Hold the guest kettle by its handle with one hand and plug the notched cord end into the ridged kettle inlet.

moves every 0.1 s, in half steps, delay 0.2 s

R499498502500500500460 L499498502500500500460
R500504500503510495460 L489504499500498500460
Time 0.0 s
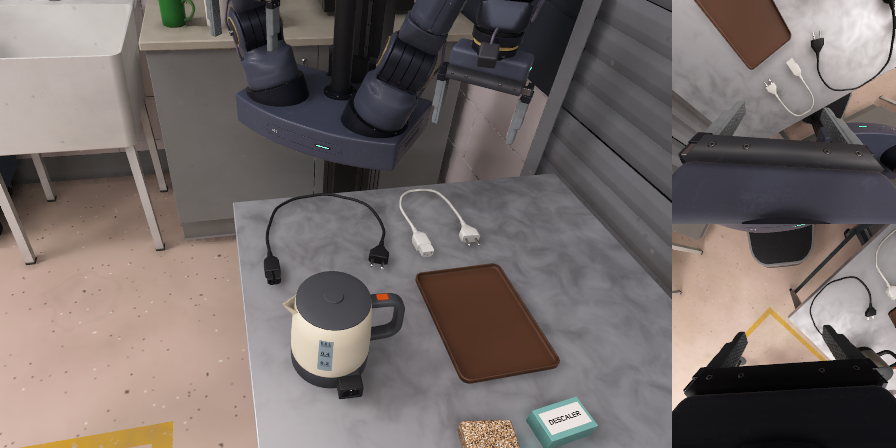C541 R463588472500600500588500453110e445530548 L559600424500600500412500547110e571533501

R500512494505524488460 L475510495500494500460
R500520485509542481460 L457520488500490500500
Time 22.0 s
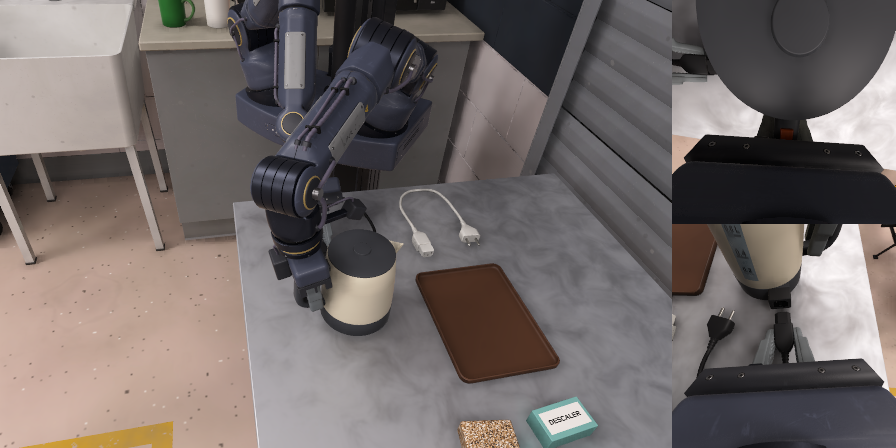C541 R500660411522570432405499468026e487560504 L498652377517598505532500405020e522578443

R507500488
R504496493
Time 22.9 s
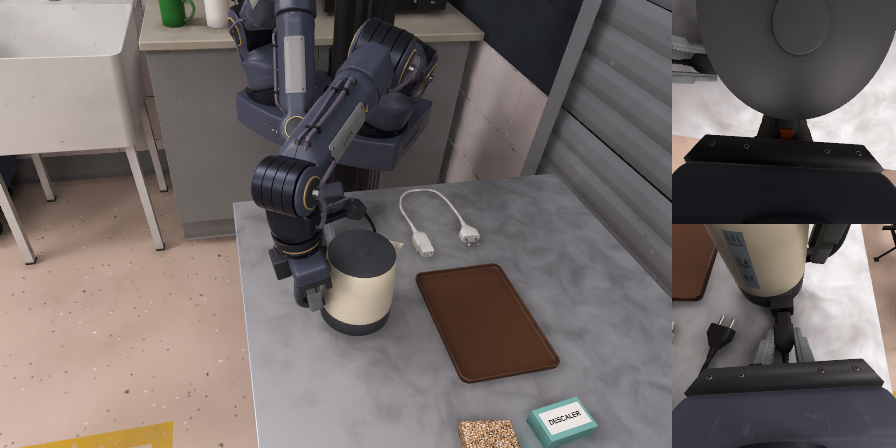C541 R502660408522570432405498468026e483562502 L498652377517598505531500405020e522578443

R501500498
R501498498
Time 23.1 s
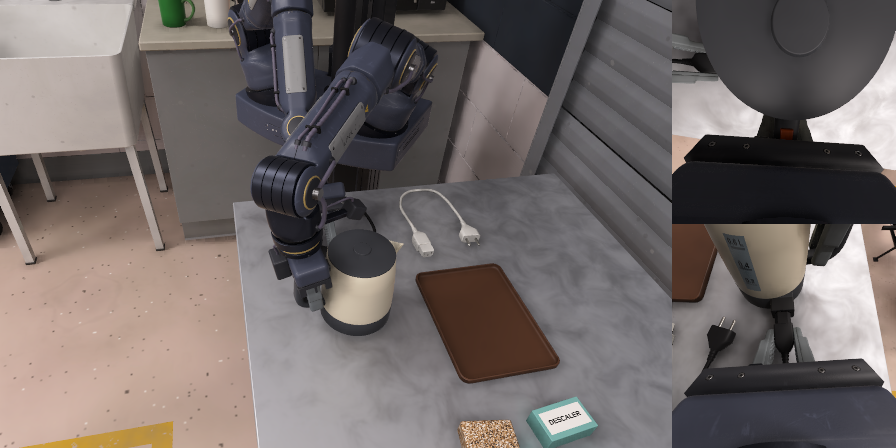C541 R502659407521570432405498468026e480562501 L498652377517598505531500405020e522578443

R501498498
R501498498
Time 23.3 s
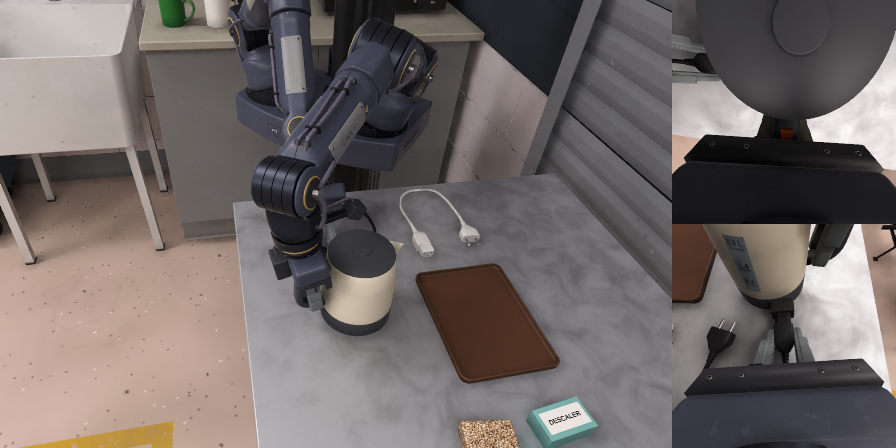C541 R503660406521570432405498468026e479562500 L498652377517598505531500405020e522578443

hold
R501498498
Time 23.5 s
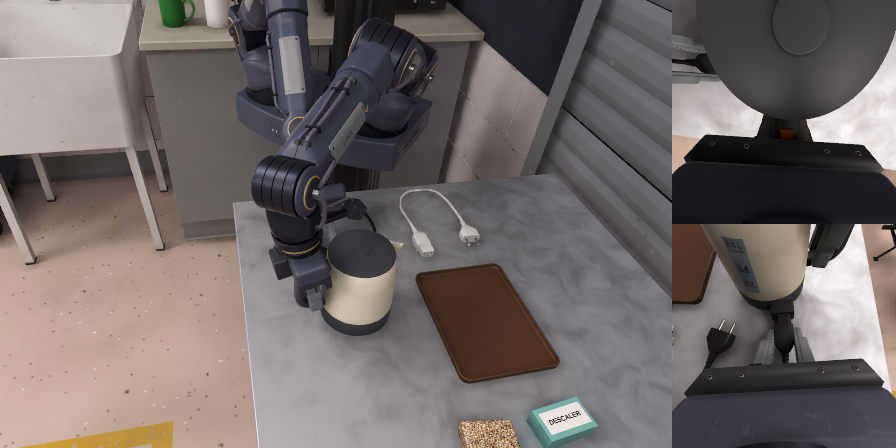C541 R503660406521571433405498468026e477562500 L498652377517598505531500405020e522578443

hold
hold
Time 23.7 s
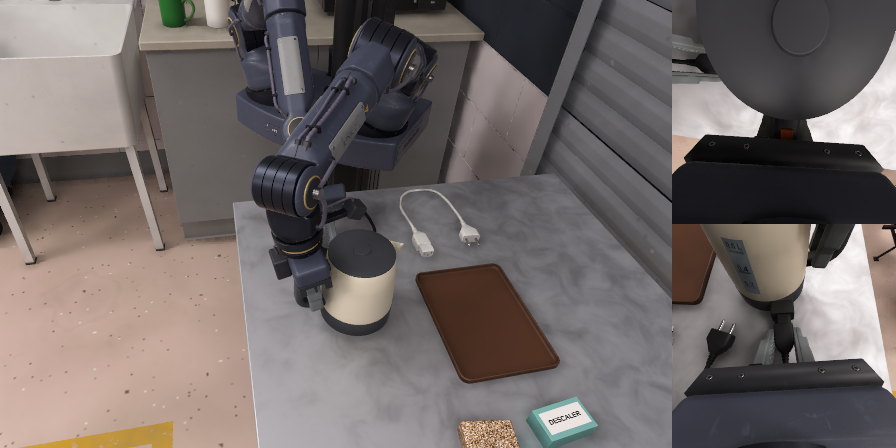C541 R503660406522571433405498468026e477562499 L498652377517598505531500405020e522578443

hold
R503498495498500499500 L498500507500498500500
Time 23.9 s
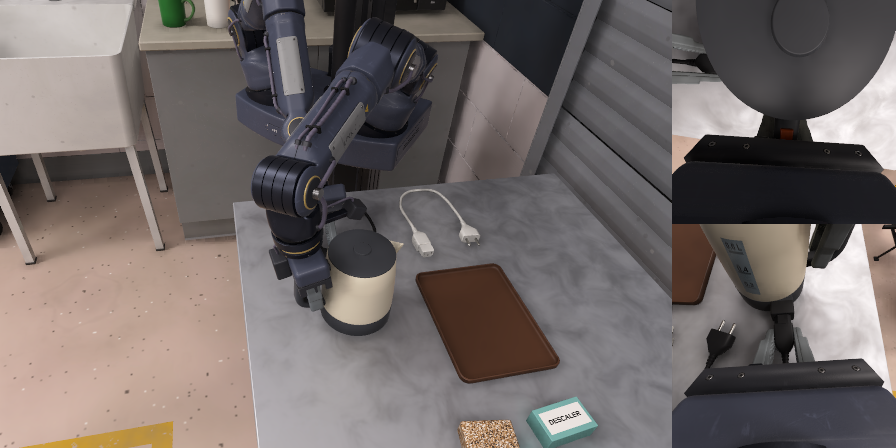C541 R503660406522571433405498468026e476562499 L498652377517598505532500405020e522578443

R503496491 L497500509502496499500
R505496490 L497500511502496501500
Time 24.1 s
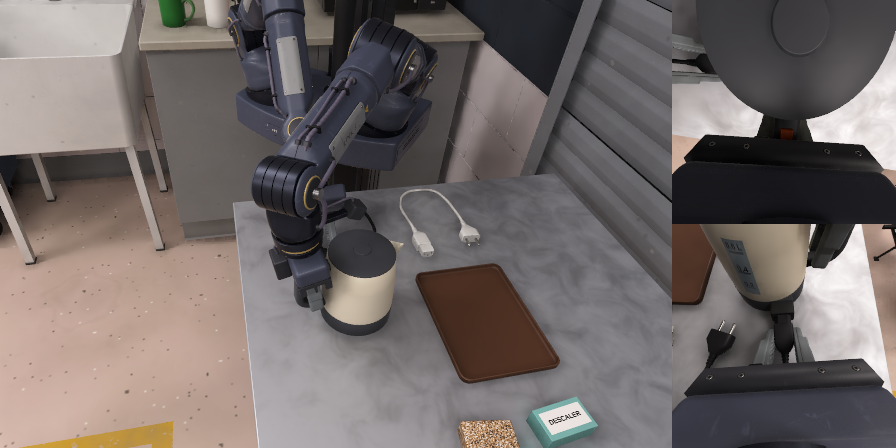C541 R503660406522571433405498468026e477562499 L498652377517598505532500405020e522578443

R505496488 L495500512
R505494488 L494500514505494503500
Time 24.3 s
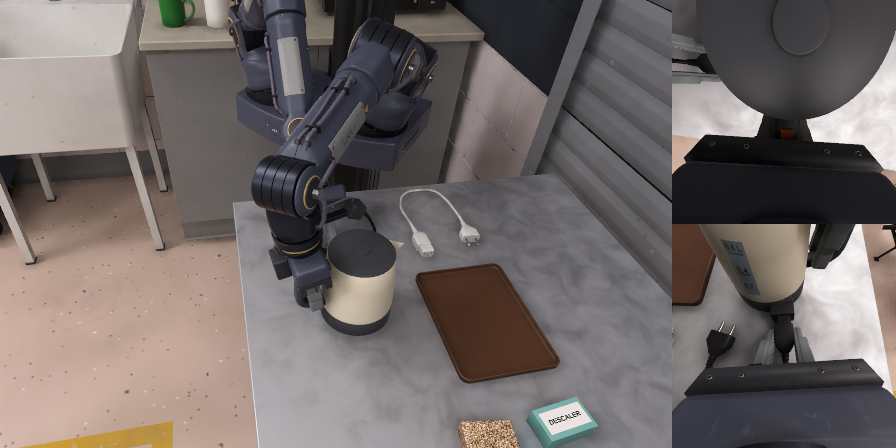C541 R503660405522571432405498468026e475563498 L498652377517598505532499405020e522578443

R505494488496500499500 L494500516507492502500
R504494484 L494500521509492502500
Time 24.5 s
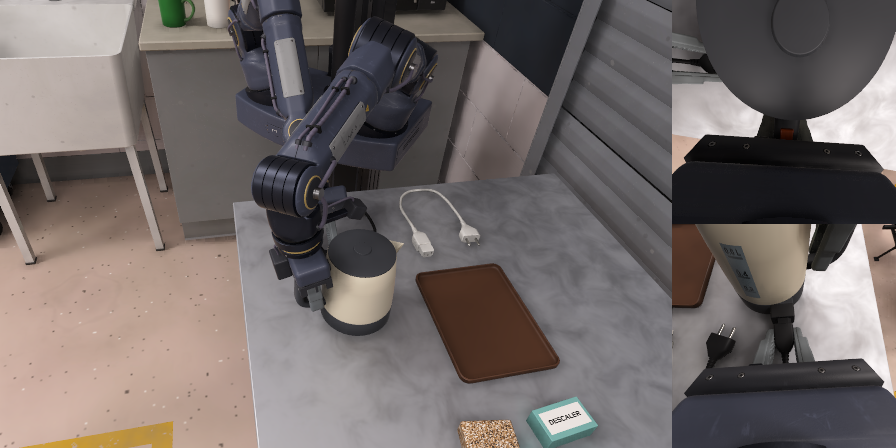C541 R503660405521571433405498468026e471563497 L498652377517598505532499405020e522578443

R503492482494502502500 L495500525
R500492479494504500500 L493500527513492500500
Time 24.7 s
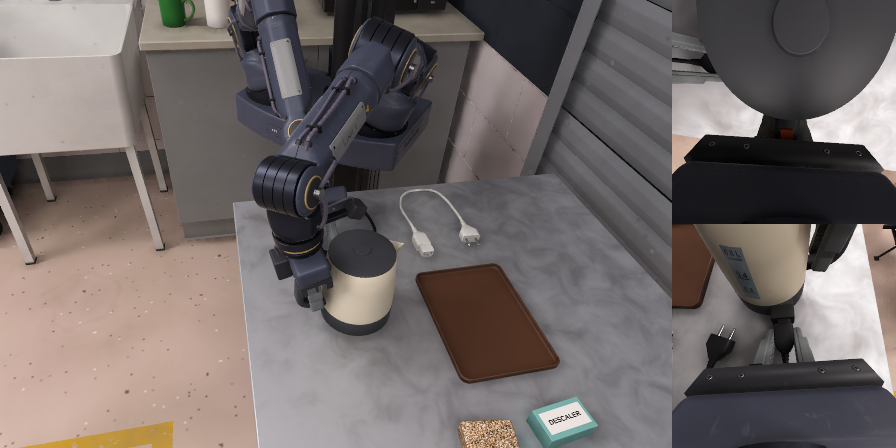C541 R503660404522570432405498468026e473563498 L498652377517598505533500405020e522578443

R501490477 L492502530515490502500
R501490477
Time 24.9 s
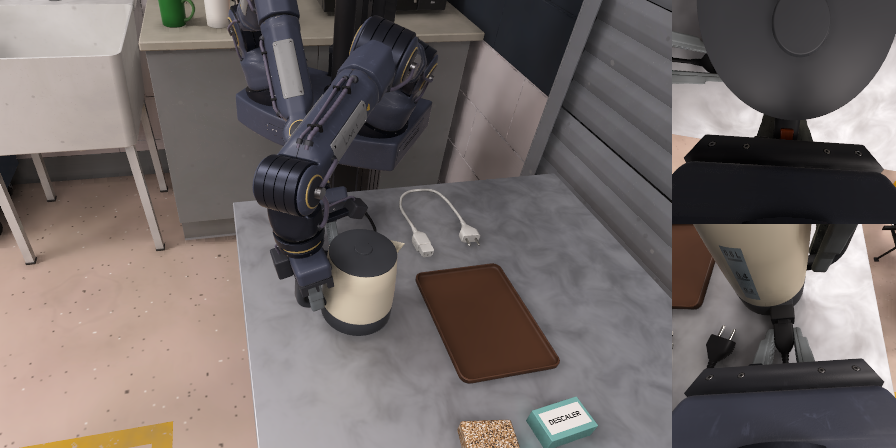C541 R504660404521570432405498468026e475563498 L498651377517599504532499405020e522577444

R499490477
L492500530
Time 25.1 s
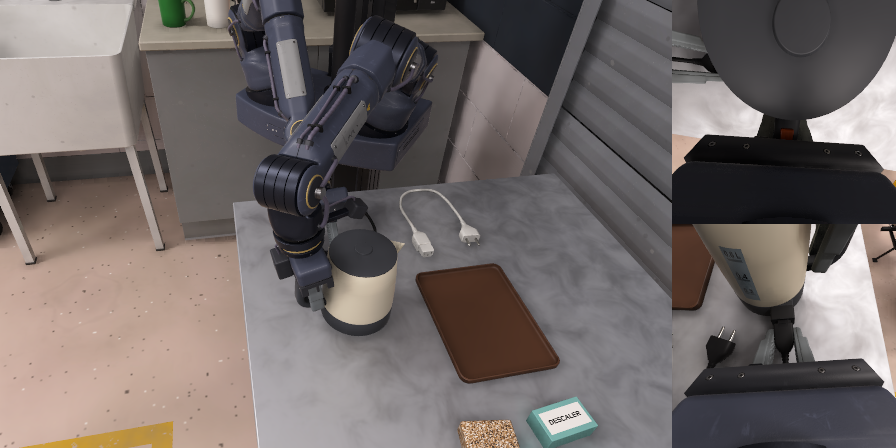C541 R504659403521570432405498469026e473564497 L498651377516599505533500406020e522577443

R500490479494502500500
hold
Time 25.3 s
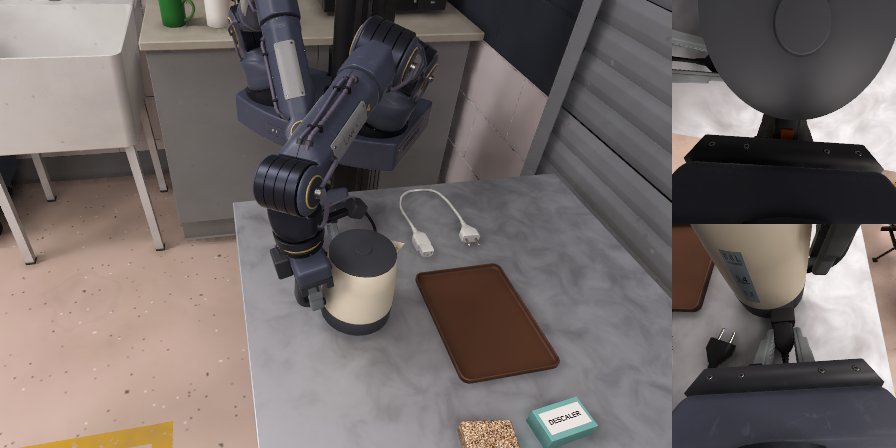C541 R504659403521570432405498468026e473564497 L498651377516599505533500406020e522577444

hold
R502494485496500499500 L492502523511492501500
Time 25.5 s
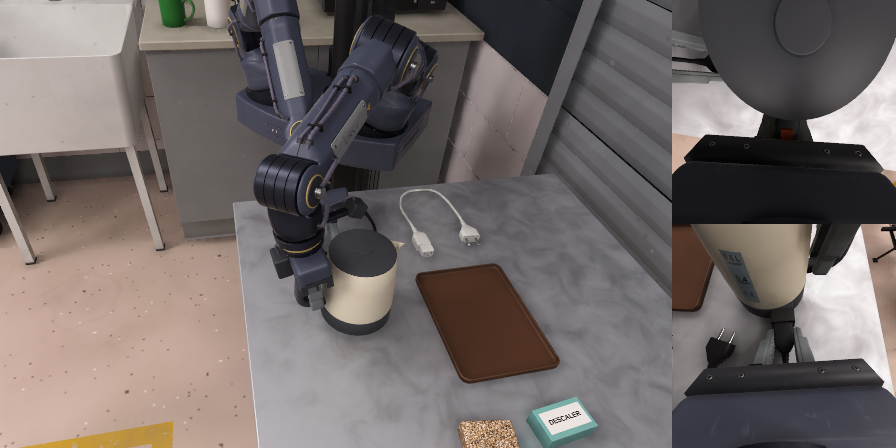C541 R504659403521570432405498468026e473564497 L498651377516599505533499406020e522577444

R503494489498498499500 L493502517508494500500
R502496493 L495502512506496500500
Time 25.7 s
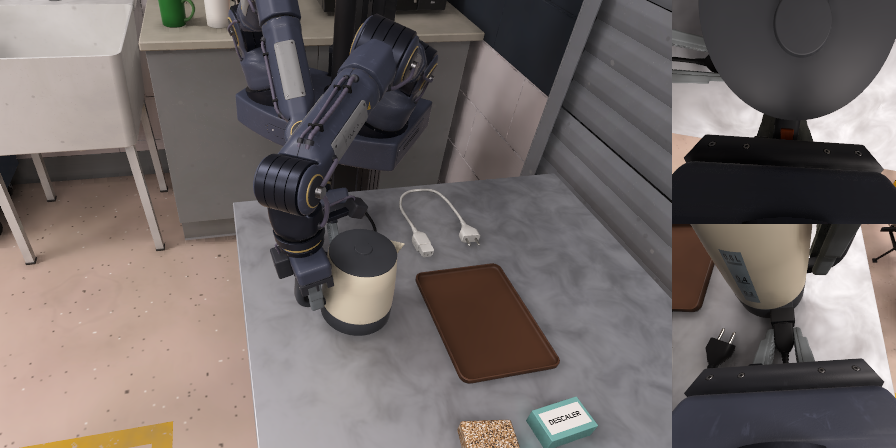C541 R504659403521570432405498468026e473564497 L498651377516599505533499406020e522577444

R499498496499500498500 L496500507502500499500
R501498502 L499498502498502501500
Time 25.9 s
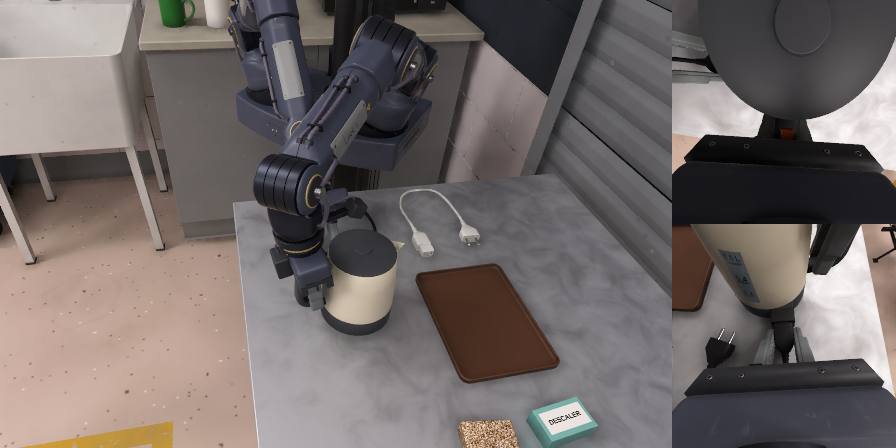C541 R504659403522570432405498468026e470564496 L498652377517598506533500405020e522578443

R497500505501500502500 L499500498498504499500
L501498498496504499500
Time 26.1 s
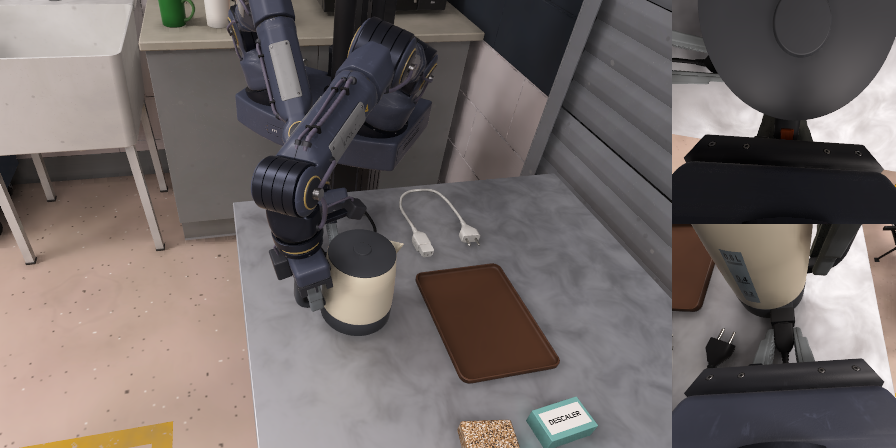C541 R504659403522571433405499468026e469564496 L498652377517598505532500405020e522578443

hold
hold
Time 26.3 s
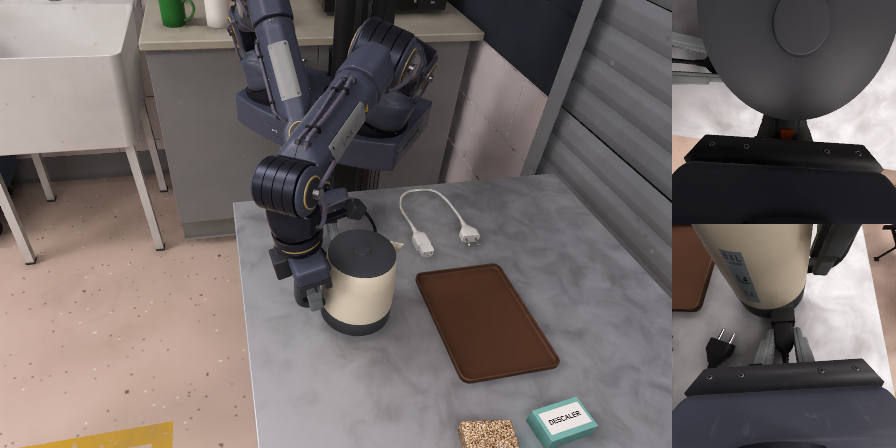C541 R504659403521571433405499469026e468564496 L498652377517598506531500405020e522578443

R498500507
hold
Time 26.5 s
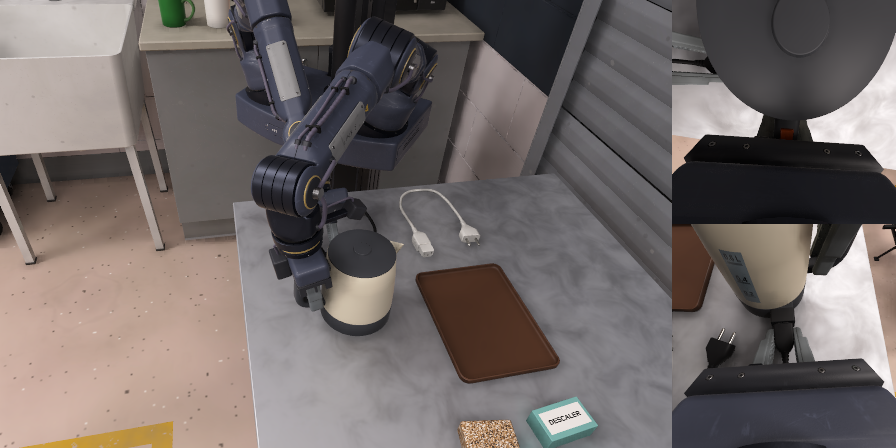C541 R504659403521571433405498468026e468564496 L498652377517598505531500405020e522578443

hold
R499500504 L500498500498500499500
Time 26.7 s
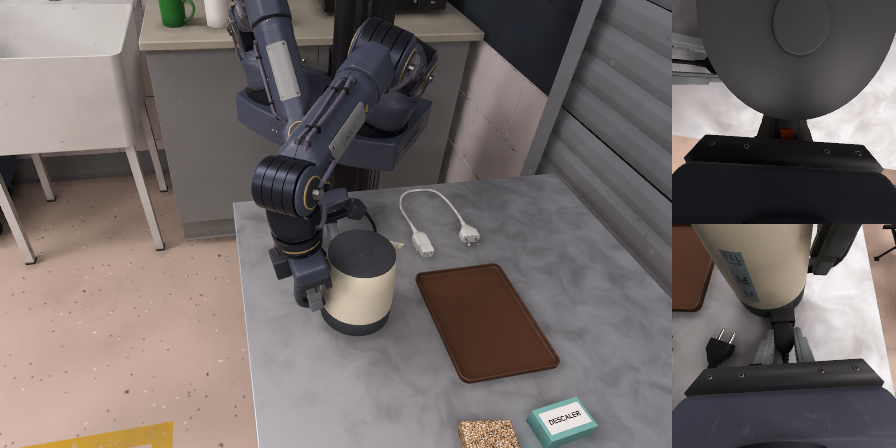C541 R504659403521571433405499468026e468564496 L498652377517598505531500405020e522578443

R501498502498498501520 L499498502
L499498502498498501500
